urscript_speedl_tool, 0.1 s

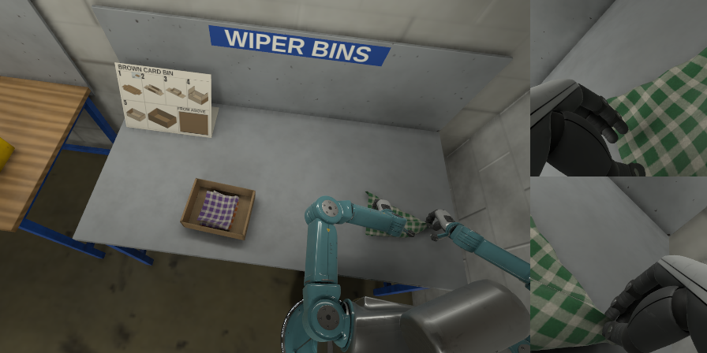R 738 1108 343, 0 100 3, 21 -3 98, 0, tips 15 42 122, 20 56 125, 5 57 124. L 524 1118 382, 0 100 0, -20 0 -98, 37, tips 15 -21 124, 21 -73 125, 4 -73 125. Base. Camera 1978, 4 90 44, 100 -5 0

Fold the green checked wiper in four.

speedl(in_tool([0.000, 0.000, 0.000, 0.00, 0.00, 0.00]), a=5) # right
rq_move(255) # right
set_thumb([0.000, 0.000, 0.000]) # right
set_index([0.000, 0.000, 0.000]) # right
set_middle([0.000, 0.000, 0.000]) # right
speedl(in_tool([0.005, -0.002, 0.052, 0.00, 0.00, 0.00]), a=5) # left
rq_move(157) # left
set_thumb([0.000, 0.000, 0.000]) # left
set_index([0.000, 0.000, 0.000]) # left
set_middle([0.000, 0.000, 0.000]) # left
set_base([0.000, 0.000, 0.00])
